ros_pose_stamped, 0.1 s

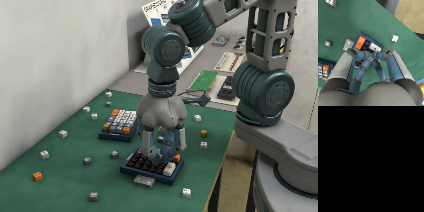R 403 -24 62, 1 0 -100, 56 83 1, 12, tips 0 -15 156, 15 0 156, 0 15 156, -16 0 156. Base. Camera 405 638 530, 0 -89 -46, -100 -1 1
pose: {position: {x: 0.4032, y: -0.0237, z: 0.0617}, orientation: {x: 0.294, y: 0.956, z: 0.002, w: 0.004}}
gripper: {position: 0.0115}
thumb: {thumb_x: 0.0000, thumb_y: -0.0153, thumb_z: 0.1562}
index: {index_x: 0.0146, index_y: 0.0000, index_z: 0.1562}
middle: {middle_x: 0.0000, middle_y: 0.0152, middle_z: 0.1563}
ring: {ring_x: -0.0159, ring_y: 0.0000, ring_z: 0.1561}
base: {forward: 0.0000, left: 0.0000, turn_left: 0.000}

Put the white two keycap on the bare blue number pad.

pose: {position: {x: 0.3967, y: -0.0292, z: 0.0561}, orientation: {x: 0.198, y: 0.980, z: 0.001, w: 0.001}}
gripper: {position: 0.0000}
thumb: {thumb_x: 0.0000, thumb_y: -0.0098, thumb_z: 0.1534}
index: {index_x: 0.0049, index_y: 0.0000, index_z: 0.1515}
middle: {middle_x: 0.0000, middle_y: 0.0047, middle_z: 0.1513}
ring: {ring_x: -0.0068, ring_y: 0.0000, ring_z: 0.1517}
